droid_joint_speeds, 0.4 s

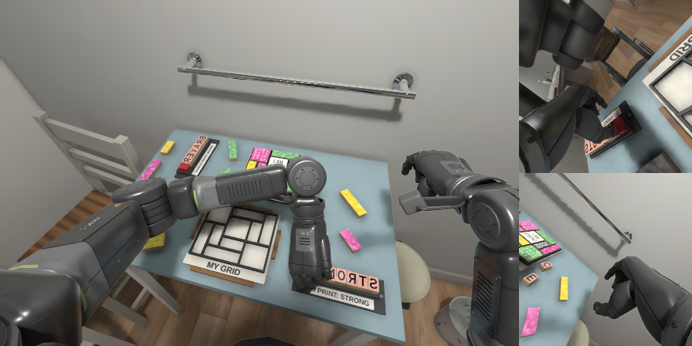R joints 27 16 -10 132 15 -93 12, 482 -179 190, 33 3 -94, 93 18 33, 34, tips 14 13 124, 15 80 125, 7 44 74, -10 40 66, -21 39 60. L joints 59 17 -70 96 98 -95 -110, 308 -22 51, 0 -31 -95, 100 1 0, 24, tips 15 -20 124, 15 -74 126, 7 -43 74, -10 -40 66, -21 -39 59. Torso joints 261. Base. Camera 103 21 588, 63 19 -75, 27 -96 -2

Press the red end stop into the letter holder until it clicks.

[0.00, 0.00, 0.00, 0.00, 0.00, 0.00, 0.00, 0.65, 0.000, 0.000, 0.000, 0.000, 0.000, 0.000, 0.000, 0.000, 0.000, 0.000, 0.000, 0.000, 0.000, 0.000, 0.000, -0.06, 0.00, -0.04, -0.02, -0.06, 0.04, -0.05, 0.75, 0.000, 0.000, 0.000, 0.000, 0.000, 0.000, 0.000, 0.000, 0.000, 0.000, 0.000, 0.000, 0.000, 0.000, 0.000, 0.000, 0.000, 0.000, 0.000]
